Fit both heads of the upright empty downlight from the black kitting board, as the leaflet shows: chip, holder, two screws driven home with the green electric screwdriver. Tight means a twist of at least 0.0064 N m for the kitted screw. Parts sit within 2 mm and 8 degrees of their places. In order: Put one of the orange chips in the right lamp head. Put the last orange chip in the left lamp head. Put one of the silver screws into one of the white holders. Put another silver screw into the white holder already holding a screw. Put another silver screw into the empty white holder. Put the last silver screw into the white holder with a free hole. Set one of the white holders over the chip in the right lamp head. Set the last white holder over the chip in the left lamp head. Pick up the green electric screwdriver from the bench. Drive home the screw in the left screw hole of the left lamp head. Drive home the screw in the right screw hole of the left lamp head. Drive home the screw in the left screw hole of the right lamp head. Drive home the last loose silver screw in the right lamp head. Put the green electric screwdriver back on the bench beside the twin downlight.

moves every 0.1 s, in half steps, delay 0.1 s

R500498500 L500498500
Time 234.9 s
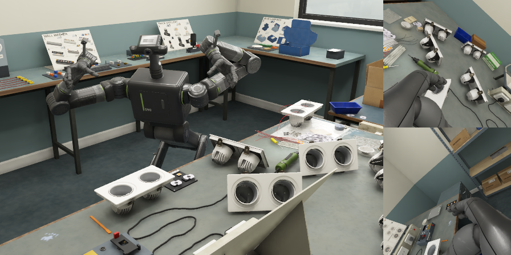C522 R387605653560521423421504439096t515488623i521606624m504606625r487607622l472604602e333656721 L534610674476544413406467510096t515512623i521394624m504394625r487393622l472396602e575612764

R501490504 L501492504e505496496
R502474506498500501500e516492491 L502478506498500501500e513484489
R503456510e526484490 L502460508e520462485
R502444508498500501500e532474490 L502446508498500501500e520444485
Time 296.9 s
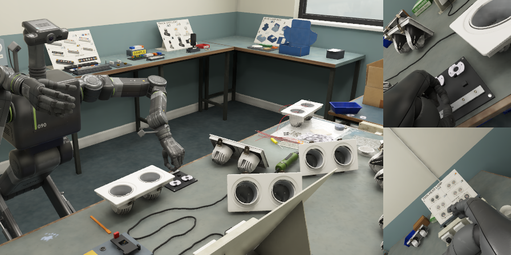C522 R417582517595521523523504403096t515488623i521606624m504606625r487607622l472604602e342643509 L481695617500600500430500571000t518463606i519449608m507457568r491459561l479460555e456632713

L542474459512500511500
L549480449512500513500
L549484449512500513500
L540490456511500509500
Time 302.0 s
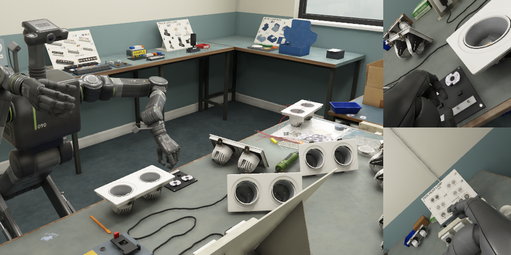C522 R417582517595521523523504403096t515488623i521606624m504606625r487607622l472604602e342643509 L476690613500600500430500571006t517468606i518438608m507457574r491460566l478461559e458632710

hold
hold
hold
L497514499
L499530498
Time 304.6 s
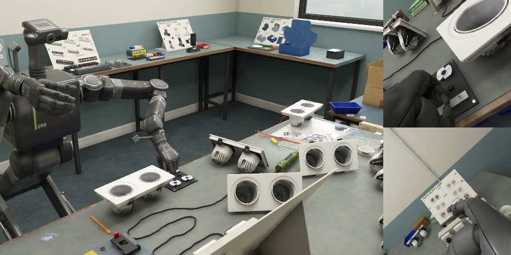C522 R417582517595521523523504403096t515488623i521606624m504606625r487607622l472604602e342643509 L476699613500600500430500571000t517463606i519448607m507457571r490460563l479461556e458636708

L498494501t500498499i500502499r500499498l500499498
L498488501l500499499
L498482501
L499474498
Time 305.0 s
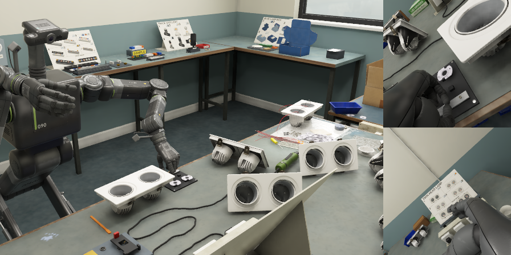C522 R417582517595521523523504403096t515488623i521606624m504606625r487607622l472604602e342643509 L476698613500600500430500571000t517463606i519448608m507457568r490459560l479460555e458636709

L503464495
L513462488503500503500
L526466475508500506500e520494464
L538472461511500509500
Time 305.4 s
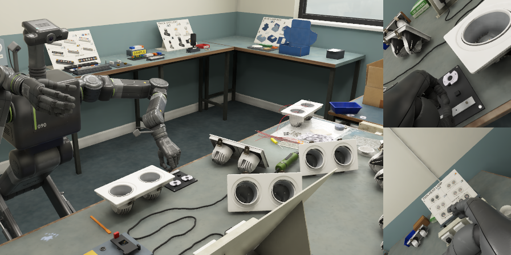C522 R417581517595521523523504403096t515488623i521606624m504606625r487607622l472604602e342643509 L477692612498600501430498571000t517463606i519448608m507457568r490459560l479460555e459634708

L547476449512502513500
L545484450512500513500
L539490458512500511500
L526498471508500506500
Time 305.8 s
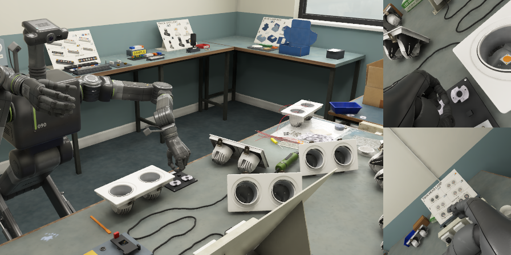C522 R417582517595521523522504403096t515488623i521606624m504606625r487607622l472604602e341643509 L486689603490599510430486570000t517463606i519448608m507457568r490459560l479460555e464635696

L514502485503500503500
L503504497
L500502500
L498500501
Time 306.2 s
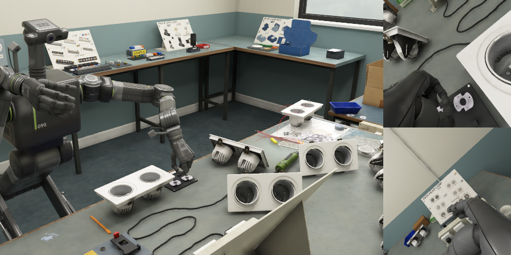C522 R417582517595521523523504403096t515488623i521606624m504606625r487607622l472604602e341643509 L489689600488598512431483570000t517463606i519448608m507457568r490459560l479460555e466636690

hold
hold
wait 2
L498510501
L498522501
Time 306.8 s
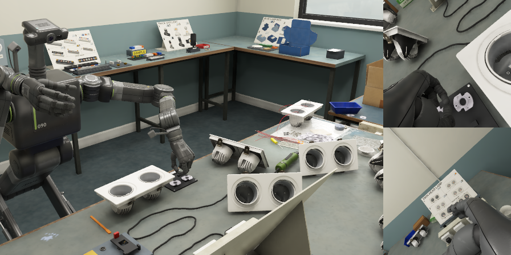C522 R417582517595521523523504403096t515488623i521606624m504606625r487607622l472604602e341643509 L489690600488599512431483570000t517463606i519448608m507457568r490459560l479460555e466636690

L498530501
L498526501
L497522503
L498512501
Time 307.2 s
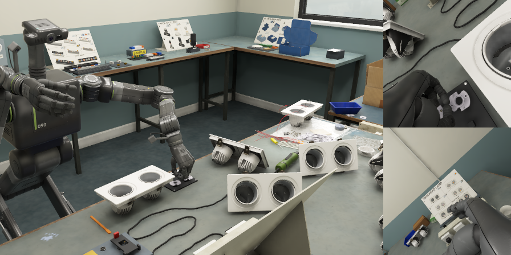C522 R417582517595521523523504403096t515488623i521606624m504606625r487607622l472604602e341643509 L489695600488598512431483570000t517463606i519448608m507457568r490459560l479460555e466638689

hold
hold
L498498501
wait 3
L499498503
L499500503
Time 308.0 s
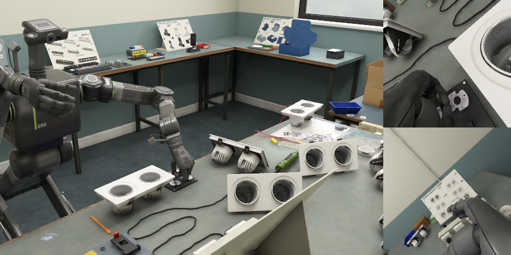C522 R417582517595521523523504403096t515488623i521606624m504606625r487607622l472604602e341643509 L489697600488599512431483570000t517463606i519448608m507457568r490459560l479460555e466639689

L498504501
L498506501
L498506501
L498502501
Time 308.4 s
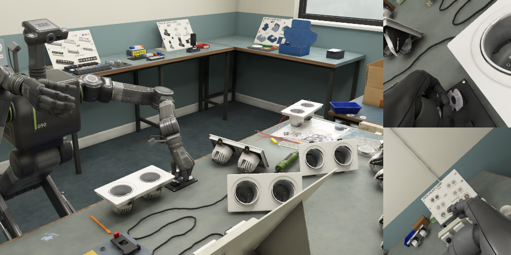C522 R417582517595521523523504403096t515488623i521606624m504606625r487607622l472604602e341643509 L489698600488599512431483570000t517463606i519449607m507457568r490459560l479460555e465639690

hold
hold
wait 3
Lt500499500i500501500
Lt500501500i500501500
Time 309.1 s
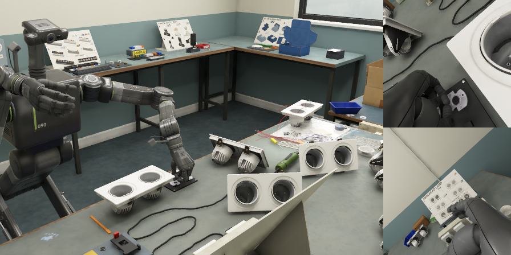C522 R417582517595521523523504403096t515488623i521606624m504606625r487607622l472604602e341643509 L489698600488599512431483570000t517463606i519449607m507457568r490459560l479460555e465639690

Li500499500
Lt500502500i500498500
Lt500503500i499496500
Lt500506500i498490500m500500502r500500502l500500502
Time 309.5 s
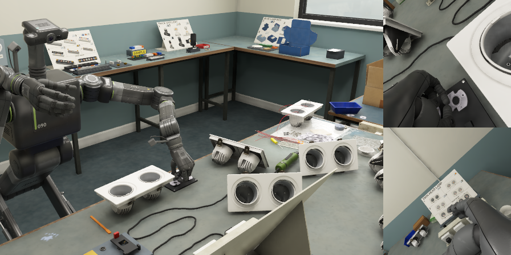C522 R417582517595521523523504403096t515488623i521606624m504606625r487607622l472604602e341643509 L489698600488599512431483570000t517465606i519448607m507457568r490459560l479460555e465639690

Lt501504500i499490500m500500505l500502503
Lt501501500i499491500r500500502l500501504
Lm499500502r500500502
Lt500499500i500498501m499500502r500500502
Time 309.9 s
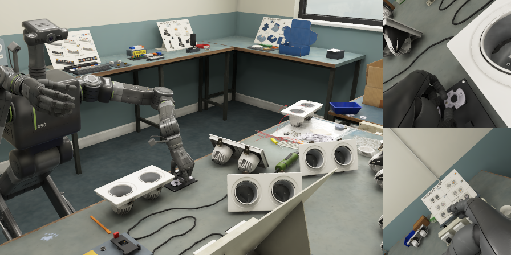C522 R417582517595521523523504403096t515488623i521606624m504606625r487607622l472604602e341643509 L489698600488599512431483570007t518469606i518437607m507457573r490459563l478461558e465639690

L498496501r500500502l501500501
L498494501r500500502
L498486501
L498476501i500501500
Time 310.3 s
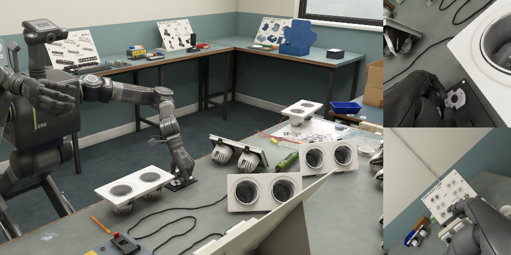C522 R417582517595521523523504403096t515488623i521606624m504606625r487607622l472604602e341643509 L489697600488598512431483570007t518468606i518436608m506457574r490459565l479461559e465639690

L492468502i500502500
L483464507497500497500e500482513
L469466514494500494500
L452474521491500490500
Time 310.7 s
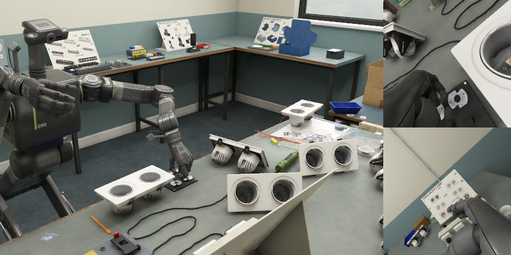C522 R417582517595521523523504403096t515488623i521606624m504606625r487607622l472604602e341643509 L487692601489599511431485570006t518468606i518437608m506457574r490459566l479461559e466637691

L438482528490500488500
L432488530488500489500
L440492528488500489500
L450500522491500492500
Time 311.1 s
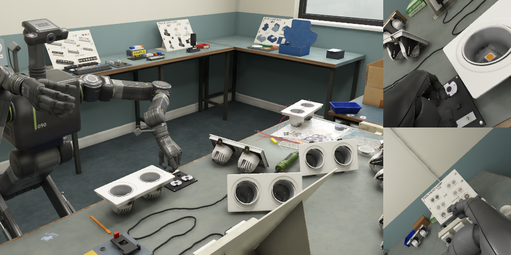C522 R417582517595521523523504403096t515488623i521606624m504606625r487607622l472604602e341643509 L476689606497600504430495571006t518468606i518437608m506457574r490459566l479461559e463635700

L467506515494500495500
L483508507
L492506502
hold
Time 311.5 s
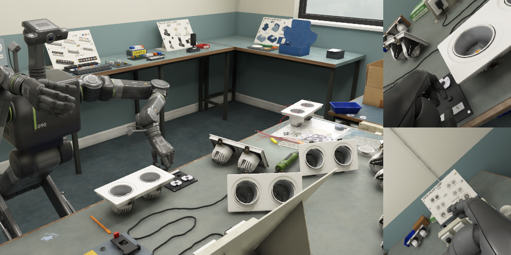C522 R417582517595521523523504403096t515488623i521606624m504606625r487607622l472604602e341643509 L471690608500600500430500571006t518468606i518437608m506457574r490459566l479461559e460635705

hold
hold
L500514500
L500530500
L500540500
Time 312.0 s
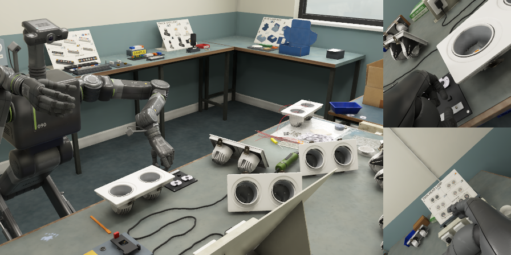C522 R417582517595521523523504403096t515488623i521606624m504606625r487607622l472604602e341643509 L470691608499600500430500571006t518468606i518437608m506457574r490459566l479461559e460635705

L500534500
L500522500499500498500
L498514501
hold
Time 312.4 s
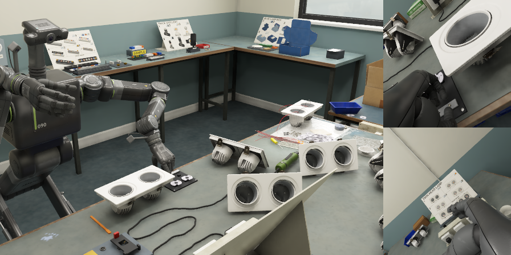C522 R417582517595521523523504403096t515488623i521606624m504606625r487607622l472604602e341643509 L471698608499600500430500571006t518468606i518437608m506457574r490459566l479461559e460638704

hold
hold
L498498501t500498500i500503499
Lt500496500i500505500
hold
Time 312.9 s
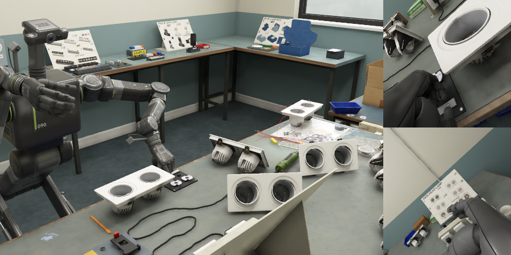C522 R417582517595521523523504403096t515488623i521606624m504606625r487607622l472604602e341643509 L471699608500600500430500571004t518467606i518439608m506457574r490459566l479461559e460638704

Lt500497500i501505500
Li501505500
Lt500498500i501505500
Li501505499
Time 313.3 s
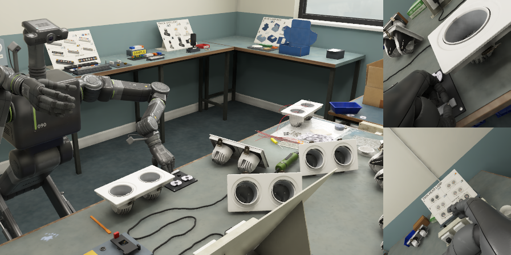C522 R417582517595521523523504403096t515488623i521606624m504606625r487607622l472604602e341643509 L471699608500600500430500571000t518463606i519445608m506457574r490459566l479461559e460638704

Lt500498500i500504499
Lt500501499i500501499
Lt500499498i500502498m500500498r500500498l500500498
Li500502499m500500497r500500497
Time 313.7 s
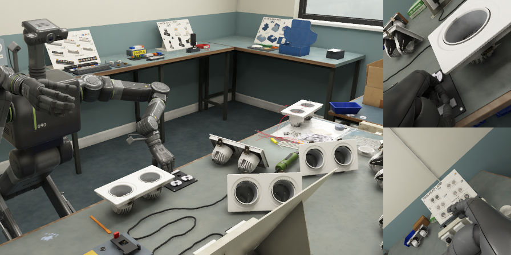C522 R417582517595521523523504403096t515488623i521606624m504606625r487607622l472604602e341643509 L471699608500600500430500571000t518463606i519448608m506457574r490459566l479461559e460638704

Lt500497499i500503499m500500497l501500497
Lm500500497r500500497
L498494501m500500497r500500497l501500498
L498492501m500500497l500500498
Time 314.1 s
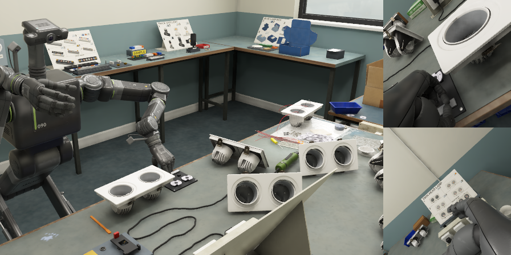C522 R417582517595521523523504403096t515488623i521606624m504606625r487607622l472604602e341643509 L471699608500600500430500571000t517463606i519448607m506457570r490459562l479461556e460638704

L498484501m500500497r500499498l500499498
L499478498m500499498
L501468496
L506462492503500501500
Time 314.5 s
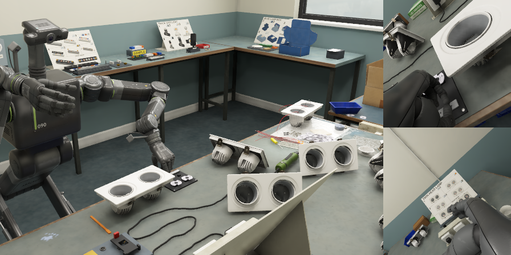C522 R417582517595521523523504403096t515488623i521606624m504606625r487607622l472604602e341643509 L471696608500600500430500571000t517463606i519449607m506456567r490459560l479460554e460638704

L518464477506500505500e516488472
L532470462509500510500
L542476449512500513500
L546482446514500512500
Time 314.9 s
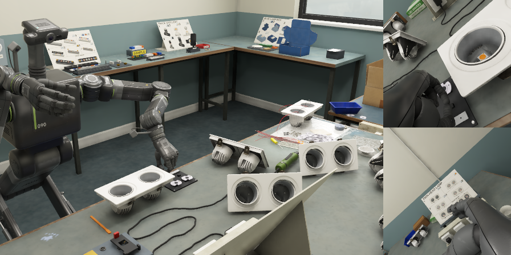C522 R417582517595521523522504403096t515488623i521606624m504606625r487607622l472604602e341643510 L476690602494600505430492571000t517463606i519449607m506456567r490459560l479460554e464636696

L541488449512500511500
L532494461509502508500
L518500477506500505500
L508504491
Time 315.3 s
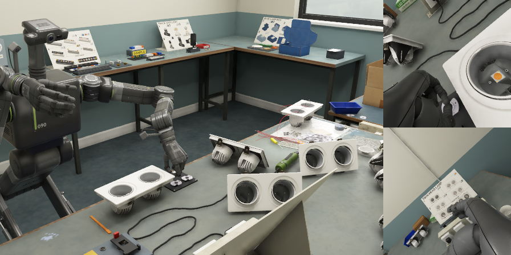C522 R417582517595521523523504403096t515488623i521606624m504606625r487607622l472604602e341643510 L483689594488599512431483570000t517463606i519449607m506456567r490459560l479460554e467637686

L501502497500500500500
L500500500
hold
hold
hold
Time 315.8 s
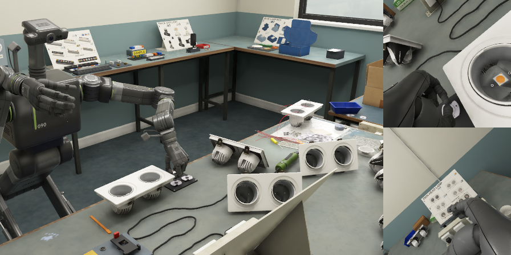C522 R417582517595521523523504403096t515488623i521606624m504606625r487607622l472604602e341643509 L483689593488598512431483570000t517463606i519449607m506456567r490459560l479460554e467637684

hold
hold
L499498503
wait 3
L498512501
L498524501
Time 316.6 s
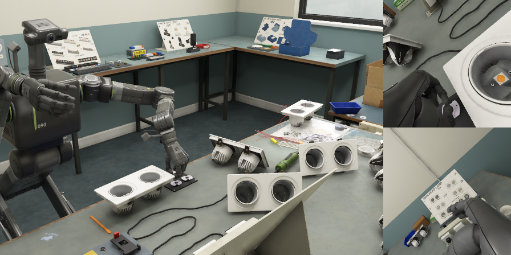C522 R417582517595521523523504403096t515488623i521606624m504606625r487607622l472604602e341643509 L483690594488599512431483570000t517463606i519449607m506456567r490459560l479460554e467638684

L498532501
L497526499
L497520499
L498512501
